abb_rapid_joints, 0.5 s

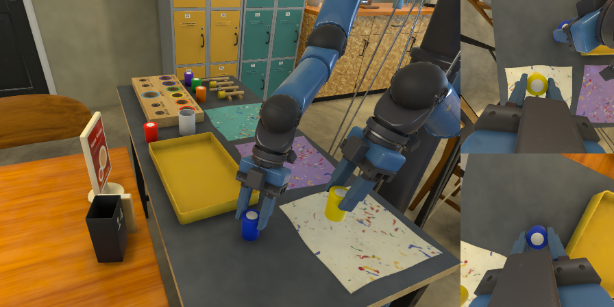R joints -39 36 48 -1 -64 5, 578 176 52, 28 20 -94, 56 -83 -1, 41. L joints 12 -6 124 8 -100 -20, 444 263 143, 33 -6 -94, -18 -98 0, 40. Torso joints 717. Base. Camera 823 573 509, -36 -76 -54, -92 40 5
T_ROB_R: MoveAbsJ [-38.7,36.4,47.8,-1.5,-64.2,5.3], vmax, fine, tool0;
T_ROB_R: g_MoveTo 40.9;
T_ROB_L: MoveAbsJ [12.0,-6.1,124.2,7.7,-99.7,-20.0], vmax, fine, tool0;
T_ROB_L: g_MoveTo 40.5;
Set_torso [716.6];
Set_base [0.0,0.0,0.0];

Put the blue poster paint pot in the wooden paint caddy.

T_ROB_R: MoveAbsJ [-38.7,36.0,50.3,-1.5,-66.2,5.3], vmax, fine, tool0;
T_ROB_R: g_MoveTo 34.6;
T_ROB_L: MoveAbsJ [12.0,-6.1,124.3,7.7,-99.7,-20.0], vmax, fine, tool0;
T_ROB_L: g_MoveTo 34.7;
